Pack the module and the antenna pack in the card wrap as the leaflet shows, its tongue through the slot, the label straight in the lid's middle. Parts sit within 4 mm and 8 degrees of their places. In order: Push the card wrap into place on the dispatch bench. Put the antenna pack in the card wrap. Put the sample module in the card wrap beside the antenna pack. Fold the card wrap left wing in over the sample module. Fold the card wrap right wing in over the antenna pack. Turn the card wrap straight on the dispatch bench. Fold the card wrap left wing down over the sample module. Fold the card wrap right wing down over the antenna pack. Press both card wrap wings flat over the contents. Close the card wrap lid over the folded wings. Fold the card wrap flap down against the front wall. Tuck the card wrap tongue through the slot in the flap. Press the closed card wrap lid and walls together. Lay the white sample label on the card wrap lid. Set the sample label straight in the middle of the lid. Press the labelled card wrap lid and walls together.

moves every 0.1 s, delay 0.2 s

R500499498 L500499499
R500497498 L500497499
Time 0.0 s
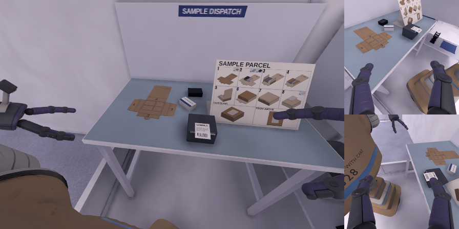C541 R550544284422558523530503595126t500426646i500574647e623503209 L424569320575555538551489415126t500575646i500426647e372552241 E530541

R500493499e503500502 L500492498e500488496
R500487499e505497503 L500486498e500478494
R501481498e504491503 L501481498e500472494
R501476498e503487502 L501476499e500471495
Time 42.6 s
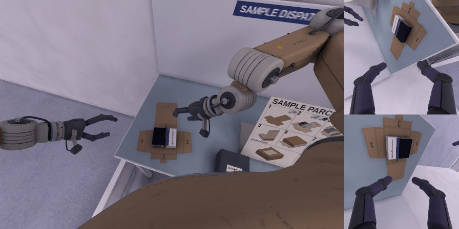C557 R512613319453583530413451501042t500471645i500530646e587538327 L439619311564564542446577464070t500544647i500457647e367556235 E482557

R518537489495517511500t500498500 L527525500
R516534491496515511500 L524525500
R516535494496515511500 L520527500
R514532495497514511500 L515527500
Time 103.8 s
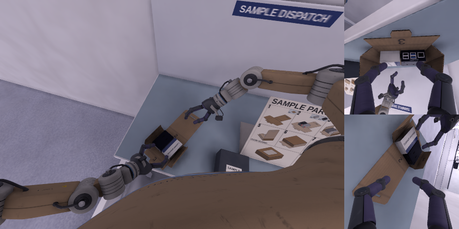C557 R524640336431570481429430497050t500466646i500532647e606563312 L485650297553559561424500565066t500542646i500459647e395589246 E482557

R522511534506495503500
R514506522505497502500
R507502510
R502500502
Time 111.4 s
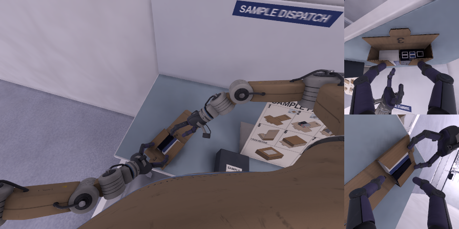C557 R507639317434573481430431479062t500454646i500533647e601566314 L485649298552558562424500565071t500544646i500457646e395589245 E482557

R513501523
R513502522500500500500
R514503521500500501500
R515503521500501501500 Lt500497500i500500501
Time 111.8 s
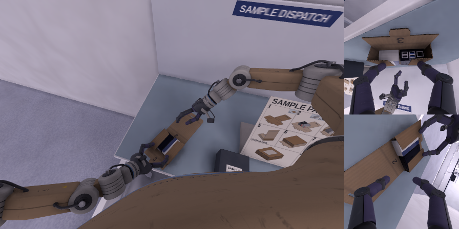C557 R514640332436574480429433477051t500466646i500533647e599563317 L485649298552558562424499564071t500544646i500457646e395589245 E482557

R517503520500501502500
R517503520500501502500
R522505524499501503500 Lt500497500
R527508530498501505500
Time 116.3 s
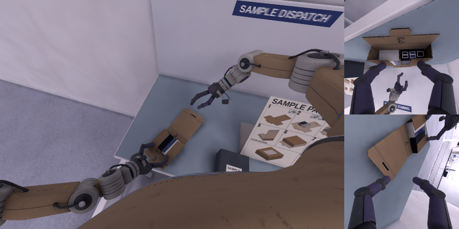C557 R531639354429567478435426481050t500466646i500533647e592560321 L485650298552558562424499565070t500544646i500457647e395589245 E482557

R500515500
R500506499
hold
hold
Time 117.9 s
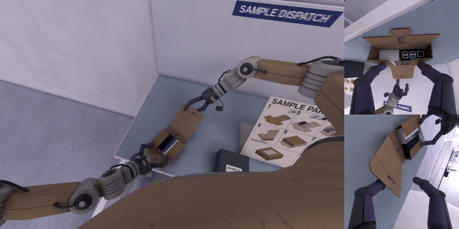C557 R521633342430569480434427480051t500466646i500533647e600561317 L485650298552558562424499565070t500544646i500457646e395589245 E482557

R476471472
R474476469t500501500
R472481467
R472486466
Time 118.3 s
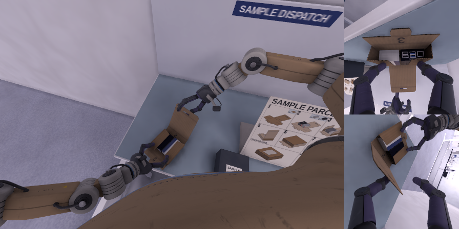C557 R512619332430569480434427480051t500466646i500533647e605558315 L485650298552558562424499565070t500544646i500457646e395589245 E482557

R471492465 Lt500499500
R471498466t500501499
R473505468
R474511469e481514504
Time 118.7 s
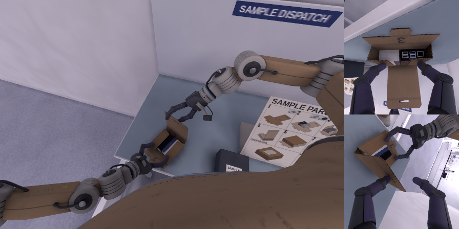C557 R500615318430568479435427480050t500467646i500533647e602560316 L485650298552558562424499565070t500544646i500457646e395589245 E482557

R477516472 Li500502501
R478520474
R486522483500499500500t500500501
R500521500500496500500t500499501
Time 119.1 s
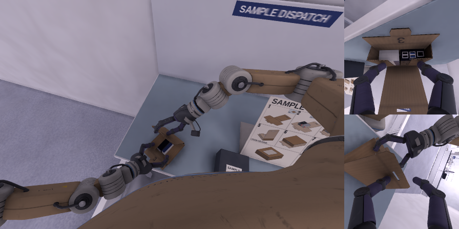C557 R490621306430568479435427480049t500467645i500533647e594566318 L485650298552558562424500565070t500544646i500457647e395589245 E482557

R510519511500494500500 Li500502500
R514518516500494500500
R517521521501492500500
R521525529501490500500
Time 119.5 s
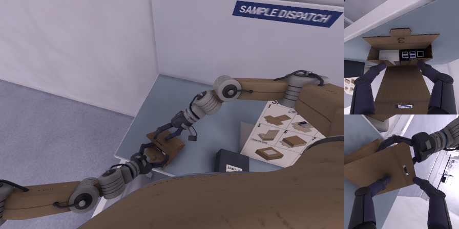C557 R490630306431568474436427477049t500467646i500533647e591570317 L485650298553558562424500565070t500544646i500457647e395589245 E482557

R522527534500487500500
R521528534500484500500t500499500
R514527529500487500500
R506529521
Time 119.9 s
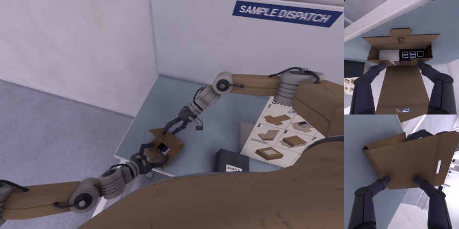C557 R499641319436568463441426466050t500467646i500533647e588569318 L485650298552558562424500565070t500544646i500457647e395589245 E482557

R499524509i500499499 Lt500500501
R493512497
R490501488502500497500
R488497485504500494500
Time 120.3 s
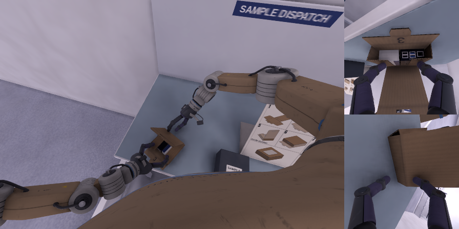C557 R501651326439567458445426462050t500466646i500533646e575570321 L485650298552558562424500565070t500543646i500457647e395589245 E482557

R487496485506500491500i500503501
R488497487508500489500 Li500502500
R491498491507500490500i500503501
R495499494505500494500i500502501
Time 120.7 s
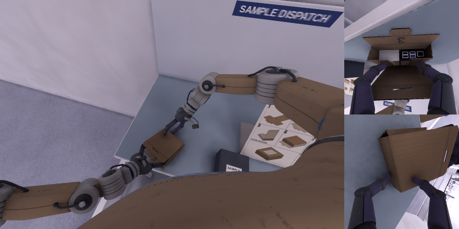C557 R496651321446575462438434457049t500466646i500532646e575571321 L485650298552558562424499565070t500544646i500457647e395589245 E482557

R497500496i500503502
hold
R498501497500500499500
Ri500505503
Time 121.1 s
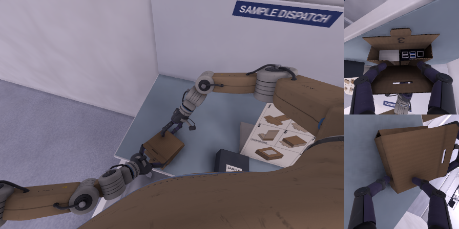C557 R495650319451581466434441454048t500466646i500531645e573569322 L485650298552558562424499565070t500544646i500457647e395589245 E482557

Ri500506503 Lt500499500
L499503499t500497500i500506500
Rt500501500i500506502 L498502500t500489499i500516498
Ri500506502 L496501500t500482497i500526495
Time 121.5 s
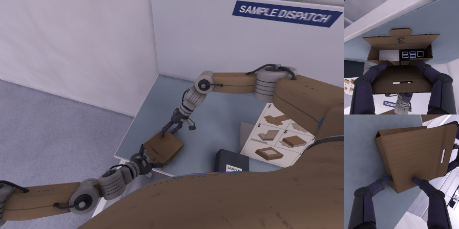C557 R495650319451580466434441454049t500466646i500532647e573569322 L485650298552558562424499565070t500544646i500457647e395589245 E482557

L496500499t500481497i500525495
R498502497501500498500 L496499494t500490499i500508499
R498501496502500497500i500504501 L493497489t500501500i500494502
R497501496504500495500i500503500 L487497483t500507501i500488503
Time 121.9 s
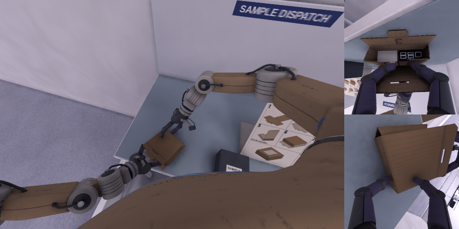C557 R495650319451581466434441454052t500466646i500535648e573569321 L483650298552559562424499564029t500528644i500481642e394589244 E482557

R497502496505500493500i500500499 L479497476t500508501i500488502e482494485
R497502496506500492500i500499500 L477497474497498498500t500505501e480491485
R497502497507500491500i500498500 L480496480490494496500t500501501i500497501e481487490
R498501498506500492500i500498500 L486496488485492494500t500498501
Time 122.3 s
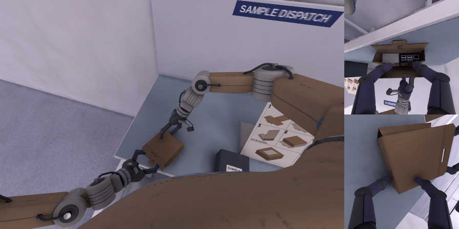C557 R494651318457585470430448451054t500467646i500537647e571569322 L477649290552559561424500564047t500534645i500470645e389587240 E482557

R500501498503500494500i500497500 L493496498484492494500
L498497504484492494500t500498500
R501500499501500498500i500496500 L500498506484492494500
Ri500496499 L500499504484492495500
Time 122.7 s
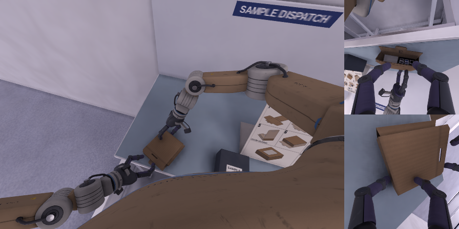C557 R494652318466591476425458448052t500467646i500536647e567568323 L472648286551567554418519554048t500533646i500468646e383583238 E482557

R500499499502500499500i500495499 L500498504484492495500
Ri500495499 L501498504484492494500
R500500499501500499500i500495499 L501499504484492494500
L501499504484492494500
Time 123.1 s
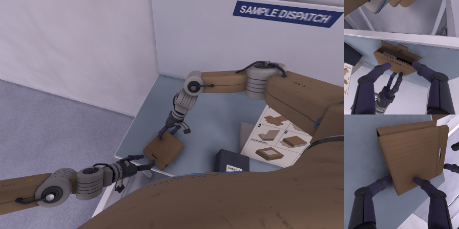C557 R494652318467592477425460448051t500467646i500535647e566567323 L472648288551573545415537537047t500532646i500468646e383578244 E482557

R501500499501501499500i500495500 L500499505484492495500e504488518
R501500499501501498500i500495500 L500499505483492495500e504488518
R501500500501500498500 L500499505484492495500e504491514
Ri500494500 L500500504484492494500
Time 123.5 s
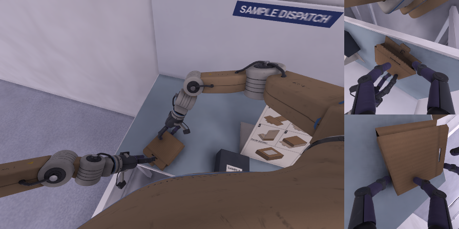C557 R494652318468592478424461448051t500467646i500534646e565567323 L472648290553578534415550517047t500532646i500468646e384574250 E482557

R501501499501500499500 L500501504484492494500
R501501499501500498500 L499500505485492495500
L499500505485492495500
L500500504488494496500
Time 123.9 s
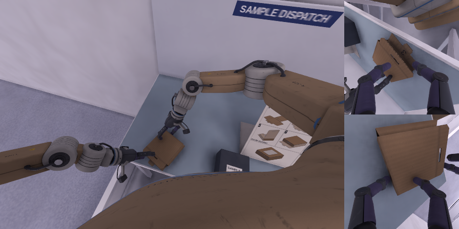C557 R493652318469593478424462447051t500467646i500534647e564567323 L472649292557579522419559494047t500532646i500468646e385571254 E482557

R501502499501501499500i500494500 L500500501494497497500
Ri500493500 L500500500498499499500
hold
hold
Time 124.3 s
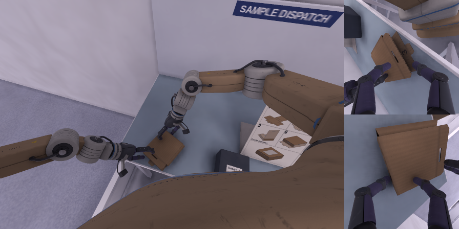C557 R493652318470593479424463447051t500467646i500534647e564567323 L471649293560579516424562480047t500532646i500468646e387571256 E482557

hold
hold
Ri500493499
L501499500
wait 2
Ri500493500 L501498499
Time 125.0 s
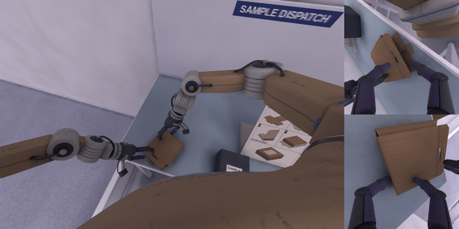C557 R493652318469593479424463447050t500467646i500533646e564567323 L472649294559579515424561480047t500532646i500468646e387571256 E482557

hold
L501500499
Ri500492500 L500505499
L500510500500499500500
L501510501
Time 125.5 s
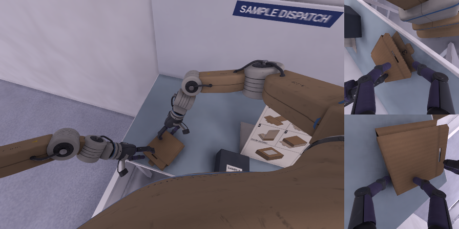C557 R493652318469593479424463447050t500467646i500534646e564567323 L472649294559579516424561480047t500532646i500468646e387571257 E482557

L502507501
L503503501
L503501502
L504500503t500503501
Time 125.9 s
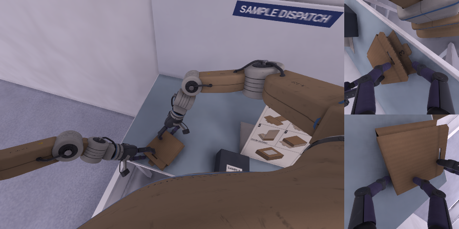C557 R493652318469593479424463447050t500467646i500533647e564567323 L472653294559579516424561480045t500530645i500468646e388573256 E482557

L504500504t500504501
L503500503
L503500503t500505501
L503500503t500505502
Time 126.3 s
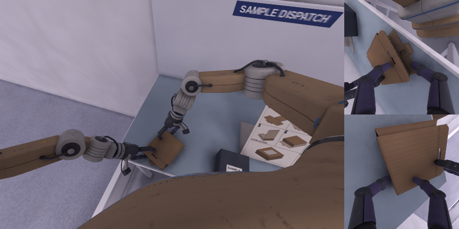C557 R493652318469593479424463447050t500467646i500533647e564567323 L473653295559579516424561479045t500530645i500468646e390573257 E482557

hold
L502500503
L502499503
L502498503t500504501
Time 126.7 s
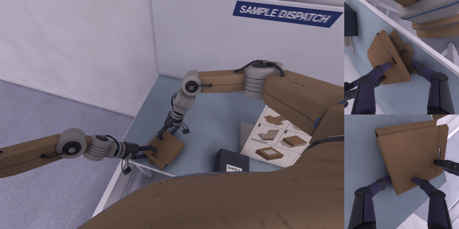C557 R493652318469593479424463447050t500466646i500533647e564567324 L473653296559579515423561479046t500531646i500468646e390573258 E482557

L502497502t500504501
L502495502
L501494502
L501494501
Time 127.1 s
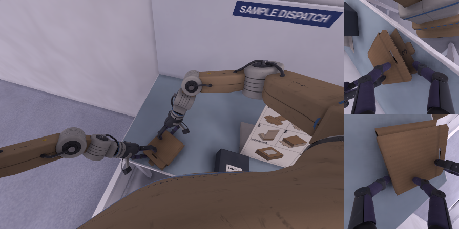C557 R493652318469593479424463447050t500466646i500533647e564567323 L474652296559579515424561479049t500534647i500468646e390573258 E482557

L502494501t500498499
Rt500500499 L502494501t500496499
L502494501t500494499i500504500
L501496501t500494500
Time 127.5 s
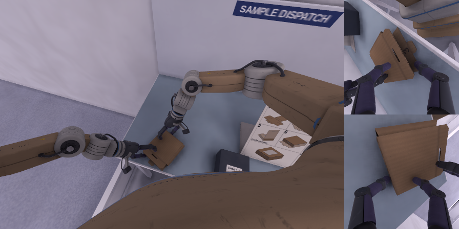C557 R493652318469593479424463447050t500466646i500533647e564567323 L474651296559579516424561479051t500536647i500468646e390572258 E482557

Rt500500501 L501498501t500495500i500504501
Rt500500501 L502501502t500497499i500503499
L502501503t500492497i500511497
L502501502t500487496i500518494
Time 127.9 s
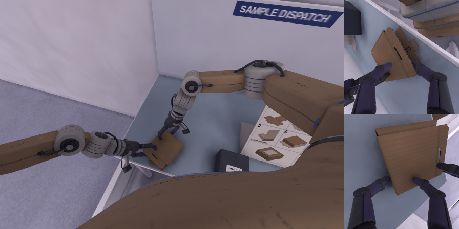C557 R493652318469593479424463447050t500466646i500533647e564567323 L474649297559579516424561479042t500530646i500472646e390572259 E482557

Ri500494500 L501500500t500489497i500514496
L498500496t500503502i500492503
Ri500496500 L494499491t500507503e493497496
Rt500501499 L490499487t500507503e490496494
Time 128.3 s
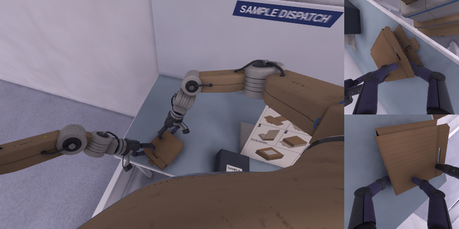C557 R493652318469593479424463447049t500466646i500531646e564567323 L475650298559579516424561479018t500521643i500487642e391572259 E482557

Ri500497500 L489499487t500502501
Rt500502500i500497501 L493499491
Rt500502500 L497499495t500499499
Ri500498501
